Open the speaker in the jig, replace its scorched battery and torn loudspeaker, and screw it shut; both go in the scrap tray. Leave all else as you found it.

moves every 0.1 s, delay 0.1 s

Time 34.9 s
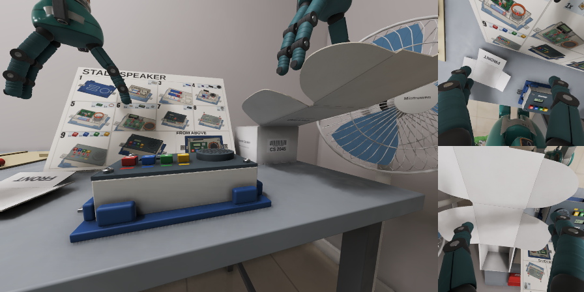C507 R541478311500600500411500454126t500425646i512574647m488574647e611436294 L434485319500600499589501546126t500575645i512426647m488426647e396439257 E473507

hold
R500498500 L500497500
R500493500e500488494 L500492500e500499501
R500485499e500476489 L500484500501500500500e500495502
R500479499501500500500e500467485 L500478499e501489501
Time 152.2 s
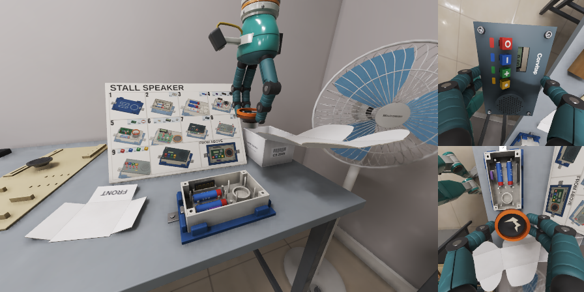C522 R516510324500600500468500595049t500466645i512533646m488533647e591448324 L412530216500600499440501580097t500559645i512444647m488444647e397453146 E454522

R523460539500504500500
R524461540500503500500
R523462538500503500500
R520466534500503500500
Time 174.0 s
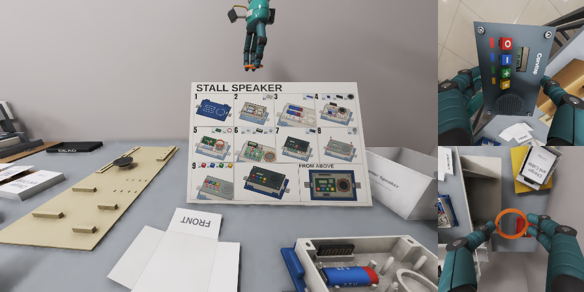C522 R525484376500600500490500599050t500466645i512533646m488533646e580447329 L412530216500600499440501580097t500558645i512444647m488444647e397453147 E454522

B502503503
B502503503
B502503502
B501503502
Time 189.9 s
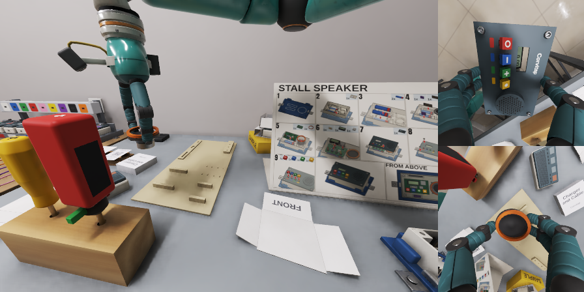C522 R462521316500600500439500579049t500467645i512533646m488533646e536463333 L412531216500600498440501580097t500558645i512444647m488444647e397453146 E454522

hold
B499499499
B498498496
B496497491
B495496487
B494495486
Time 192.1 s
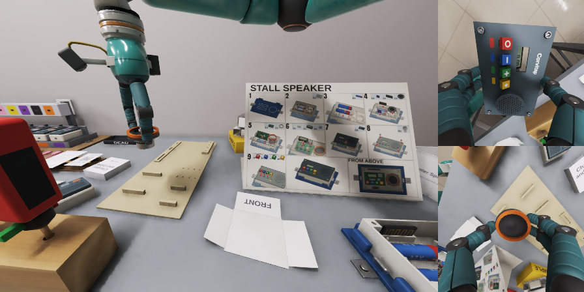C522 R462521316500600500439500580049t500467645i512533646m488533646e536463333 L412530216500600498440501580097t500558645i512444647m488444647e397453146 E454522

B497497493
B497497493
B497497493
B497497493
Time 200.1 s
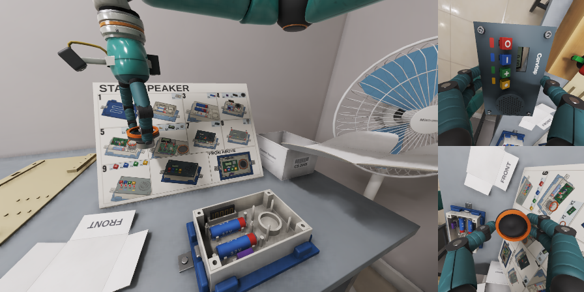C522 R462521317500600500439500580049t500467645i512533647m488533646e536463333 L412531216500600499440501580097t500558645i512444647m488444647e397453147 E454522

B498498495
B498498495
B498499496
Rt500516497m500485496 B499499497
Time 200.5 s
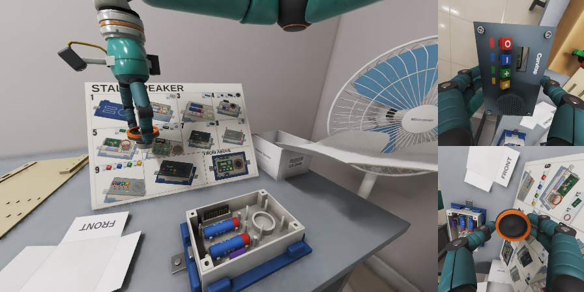C522 R462521317500600500439500580049t500467645i512533647m488533646e536463333 L412531216500600499440501580097t500558645i512444647m488444647e397453146 E454522

B499499497
hold
B499499498
hold
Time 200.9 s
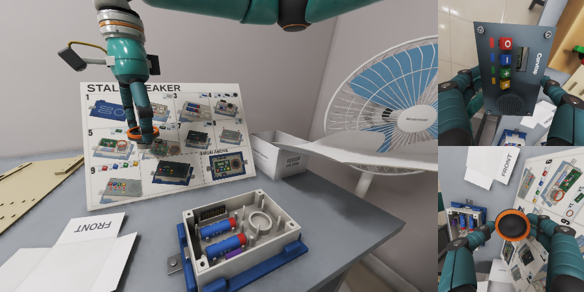C522 R462521317500600500439500580049t500466646i512532647m488532646e536463333 L412531216500600498440501580097t500558645i512444647m488444647e397453146 E454522

hold
B499499498
B497498494
B495496489
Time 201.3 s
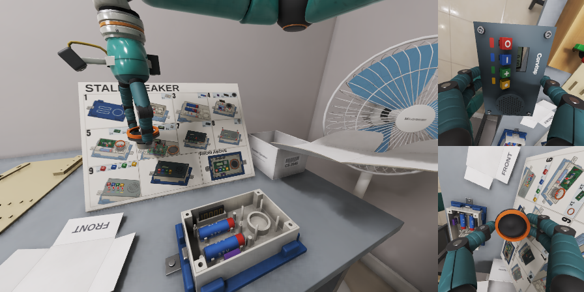C522 R462521317500600500439500580049t500466646i512532647m488532646e536463333 L412531216500600499440501580097t500558645i512444647m488444647e397453146 E454522

B494495486
B494494486
B494495487
B495496489
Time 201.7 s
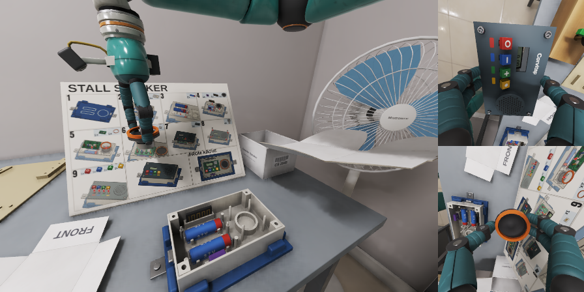C522 R462521317500600500439500580049t500466646i512532647m488532646e536463333 L412530216500600499440501580097t500558645i512444647m488444647e397453146 E454522

B497498493
hold
hold
B500499499
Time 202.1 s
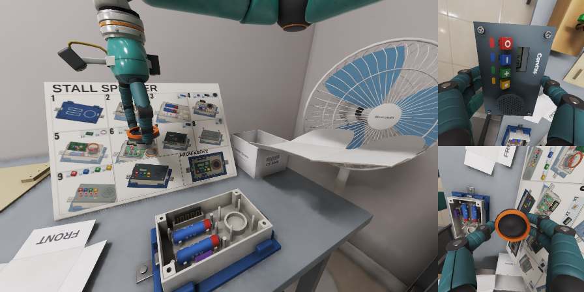C522 R462521317500600500439500580049t500466646i512532647m488532646e536463333 L412530216500600498440501580097t500558645i512444647m488444647e397453147 E454522

hold
B499499497
B498499496
B498498496
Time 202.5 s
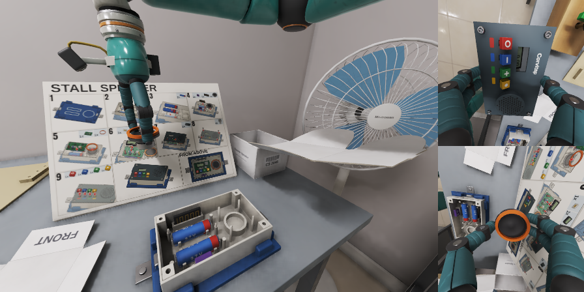C522 R462521316500600500439500580049t500466646i512532647m488532646e536463333 L412530216500600498440501580097t500558645i512444647m488444647e397453146 E454522

B498498496
B497498495
B497498494
B497498493
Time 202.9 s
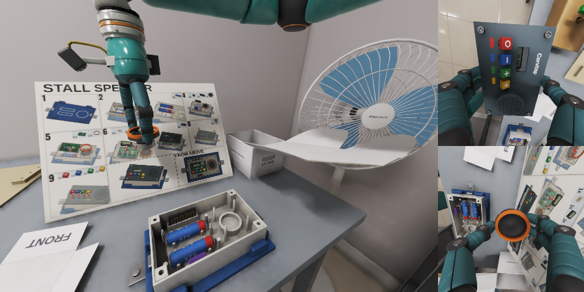C522 R462521316500600500439500580049t500466646i512532647m488532646e536463333 L412531216500600498440501580097t500558645i512444647m488444647e397453146 E454522

B497497493
B497497493
B497497493
B496497492
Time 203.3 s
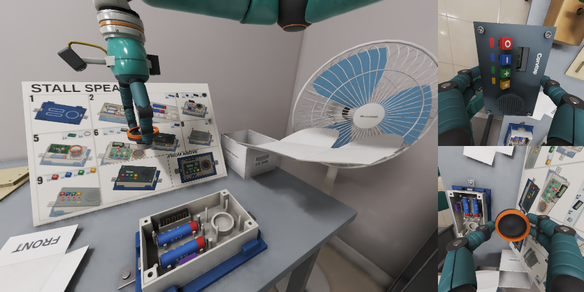C522 R462521316500600500439500580049t500466646i512532647m488532646e536463333 L412531216500600498440501580097t500558645i512444647m488444647e397453146 E454522

B496497491
B496497491
B496497491
B496496491
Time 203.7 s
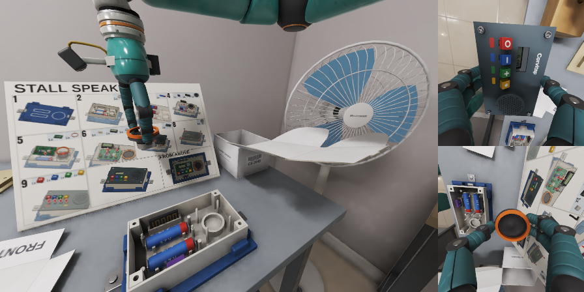C522 R462521317500600500439500580049t500466646i512532647m488532646e536463333 L412531216500600499440501580097t500558645i512444647m488444647e397453147 E454522

B496496491
B496497491
B496497491
B496497491
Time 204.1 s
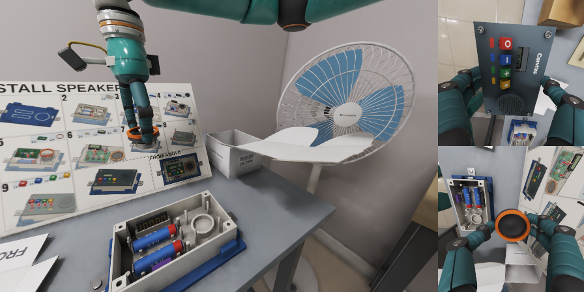C522 R462521316500600500439500580049t500466646i512532647m488532646e536463333 L412530216500600498440501580097t500558645i512444647m488444647e397453146 E454522

B496497492
B496497492
B497496492
B497497492
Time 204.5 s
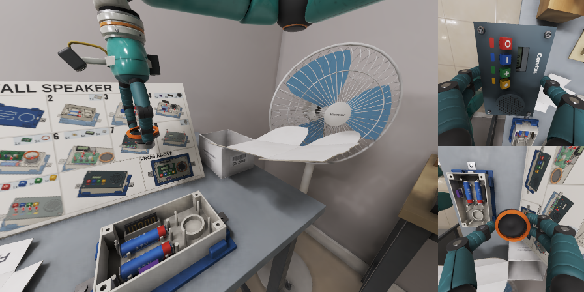C522 R462521317500600500439500580049t500466646i512532647m488532646e536463333 L412531216500600498440501580097t500558645i512444647m488444647e397453146 E454522

B497497492
B497497493
B497497493
B497498494
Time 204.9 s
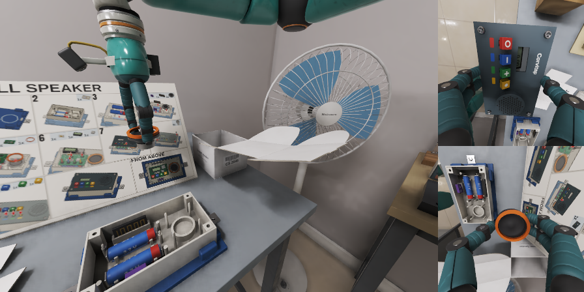C522 R462521317500600500439500580049t500466646i512532647m488532646e536463333 L412531216500600498440501580097t500558645i512444647m488444647e397453147 E454522

B497498494
B498498495
B498498496
B498499496
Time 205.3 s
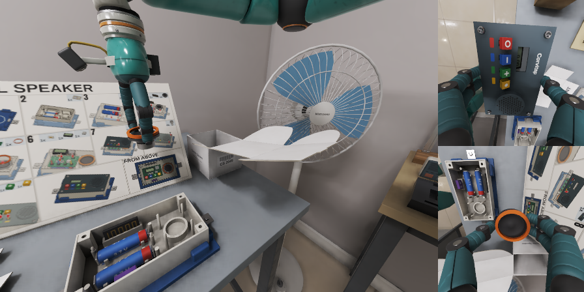C522 R462521317500600500439500580049t500466646i512532647m488532646e536463333 L412531216500600499440501580097t500558645i512444647m488444647e397453147 E454522

B498499497
B499499498
B500499498
hold
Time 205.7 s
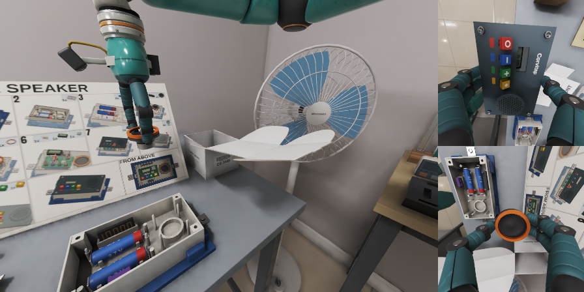C522 R462521317500600500439500580049t500466646i512532647m488532646e536463333 L412531216500600499440501580097t500558645i512444647m488444647e397453147 E454522

hold
hold
hold
hold
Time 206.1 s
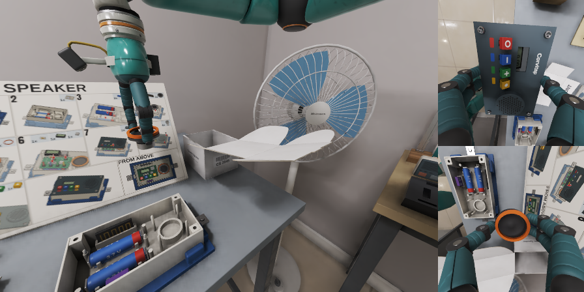C522 R462521317500600500439500580049t500466646i512532647m488532646e536463333 L412531216500600498440501580097t500558645i512444647m488444647e397453146 E454522

hold
R499498500m500487497
R499497500
hold
R500499500
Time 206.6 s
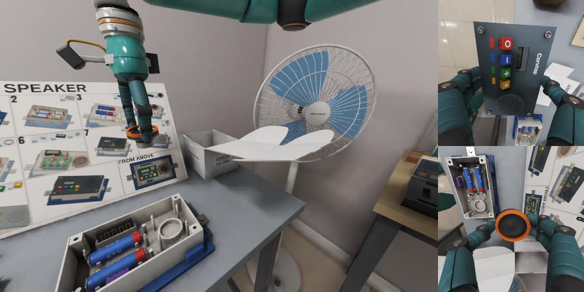C522 R462520317500600500439500580049t500466646i512532647m488532646e536463333 L412531216500600499440501580097t500558645i512444647m488444647e397453146 E454522

hold
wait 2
R504502494
R510506487
R516510478
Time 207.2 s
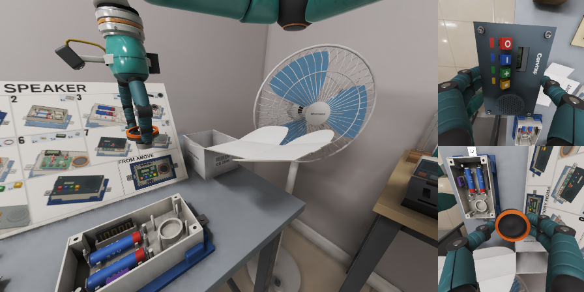C522 R463521315500600500439500580049t500466646i512532647m488532646e536463333 L412531216500600498440501580097t500558645i512444647m488444647e397453146 E454522

R521514470500501500500
R526517464
R528520461
R523523468500500499500
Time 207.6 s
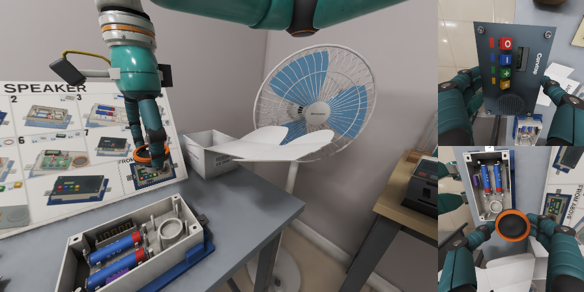C522 R473527301499600500440500580049t500466646i512532647m488532646e540465334 L412531216500600499440501580097t500558645i512444647m488444647e397453146 E454522

R515526478
R507524489
R502518497
R501510500
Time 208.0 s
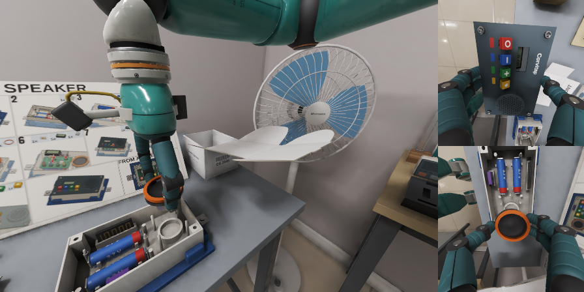C522 R479537293500600500440500580049t500466646i512532647m488532646e541471335 L412531216500600498440501580097t500558645i512444647m488444647e397453146 E454522

R500504500
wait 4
R500499500
hold
hold
R500499500
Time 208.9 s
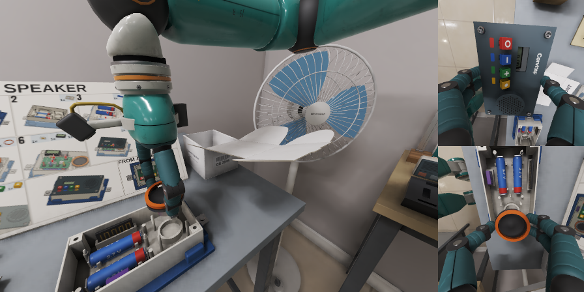C522 R478539293500600500440500580049t500466646i512532647m488532646e541472335 L412531216500600498440501580097t500558645i512444647m488444647e397453146 E454522

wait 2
R500505500500501500500
R499510500
R499514500
R500515500
